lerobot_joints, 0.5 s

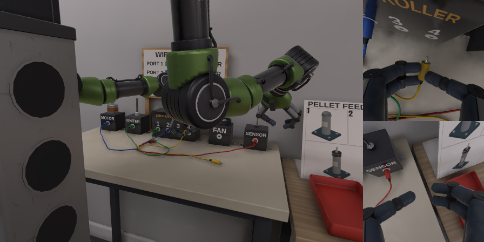R joints 36 -1 110 42 -93 65, 504 -420 133, 48 -23 -85, -27 -96 11, 24, tips 0 -21 129, 12 21 131, -12 20 131. L joints -30 9 85 26 -56 116, 543 -64 44, 32 2 -95, 17 -99 3, 4, tips 0 10 125, 12 -11 131, -12 -11 130. Torso joints 691. Base. Camera -303 -366 312, 91 34 -22, 35 -93 2
{"right_j1.pos": 35.8, "right_j2.pos": -1.3, "right_j3.pos": 110.1, "right_j4.pos": 42.2, "right_j5.pos": -93.3, "right_j6.pos": 65.4, "right_grip.pos": 19, "right_thumb_x.pos": 0.0, "right_thumb_y.pos": -21.2, "right_thumb_z.pos": 129.4, "right_index_x.pos": 11.5, "right_index_y.pos": 20.5, "right_index_z.pos": 130.7, "right_middle_x.pos": -11.5, "right_middle_y.pos": 19.9, "right_middle_z.pos": 130.7, "left_j1.pos": -30.1, "left_j2.pos": 8.6, "left_j3.pos": 85.5, "left_j4.pos": 25.5, "left_j5.pos": -55.8, "left_j6.pos": 116.2, "left_grip.pos": 3, "left_thumb_x.pos": 0.0, "left_thumb_y.pos": 10.2, "left_thumb_z.pos": 125.0, "left_index_x.pos": 11.5, "left_index_y.pos": -11.2, "left_index_z.pos": 130.6, "left_middle_x.pos": -11.5, "left_middle_y.pos": -11.3, "left_middle_z.pos": 129.7, "t1.pos": 690.7, "forward.pos": 0.0, "left.pos": 0.0, "turn_left.pos": 0.0}

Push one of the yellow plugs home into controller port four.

{"right_j1.pos": 35.8, "right_j2.pos": -1.3, "right_j3.pos": 110.1, "right_j4.pos": 42.2, "right_j5.pos": -93.3, "right_j6.pos": 65.3, "right_grip.pos": 19, "right_thumb_x.pos": 0.0, "right_thumb_y.pos": -21.7, "right_thumb_z.pos": 129.2, "right_index_x.pos": 11.5, "right_index_y.pos": 20.6, "right_index_z.pos": 131.2, "right_middle_x.pos": -11.5, "right_middle_y.pos": 20.6, "right_middle_z.pos": 130.9, "left_j1.pos": -26.4, "left_j2.pos": 18.1, "left_j3.pos": 72.9, "left_j4.pos": 31.0, "left_j5.pos": -64.0, "left_j6.pos": 118.6, "left_grip.pos": 0, "left_thumb_x.pos": 0.0, "left_thumb_y.pos": -4.5, "left_thumb_z.pos": 114.8, "left_index_x.pos": 11.5, "left_index_y.pos": 3.9, "left_index_z.pos": 121.1, "left_middle_x.pos": -11.5, "left_middle_y.pos": 1.9, "left_middle_z.pos": 121.9, "t1.pos": 690.7, "forward.pos": 0.1, "left.pos": 0.0, "turn_left.pos": 0.0}
